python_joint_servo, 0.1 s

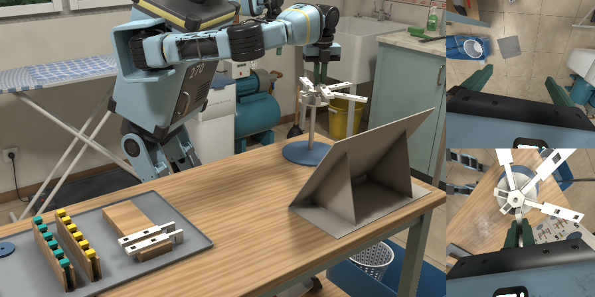R joints 120 5 -88 73 -81 95 -53, 517 22 283, 0 1 -100, 86 51 1, 9. L joints 112 129 -80 133 -83 99 -126, 162 539 239, 0 0 -100, -77 64 0, 110. Torso joints 459. Base. Camera 910 -1512 770, -39 82 -42, 90 43 0
right.servo_j([2.095, 0.093, -1.538, 1.267, -1.415, 1.655, -0.922])
right.gripper.move(0.009)
left.servo_j([1.951, 2.258, -1.404, 2.313, -1.457, 1.724, -2.207])
left.gripper.move(0.110)
torso.move(0.459)
base.move(0.000, 0.000, 0.000)

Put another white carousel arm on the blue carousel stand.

right.servo_j([2.094, 0.094, -1.539, 1.268, -1.416, 1.654, -0.922])
right.gripper.move(0.000)
